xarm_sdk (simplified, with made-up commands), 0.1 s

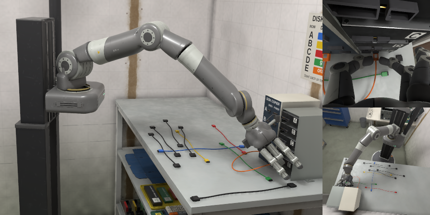R 866 -263 52, 61 6 -79, 22 -97 10, 12, tips 0 -19 158, 30 109 169, 0 17 161, -30 110 168. Base. Camera 431 -1663 613, 0 97 -26, 100 1 5
arm.set_servo_cartesian([865.7, -262.9, 52.5, 172.7, -37.1, 17.2])
arm.set_gripper_position(70)
arm.move_thumb(0.0, -19.0, 158.0)
arm.move_index(30.3, 109.0, 168.7)
arm.move_middle(0.0, 16.8, 160.8)
arm.move_ring(-30.3, 109.7, 168.4)
base.move(0.0, 0.0, 0.0)

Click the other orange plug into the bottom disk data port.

arm.set_servo_cartesian([862.2, -263.8, 52.4, 174.5, -38.2, 17.1])
arm.set_gripper_position(69)
arm.move_thumb(0.0, -19.2, 158.1)
arm.move_index(30.3, 121.9, 159.0)
arm.move_middle(0.0, 17.1, 160.3)
arm.move_ring(-30.3, 122.8, 158.6)
base.move(0.1, 0.0, 0.0)
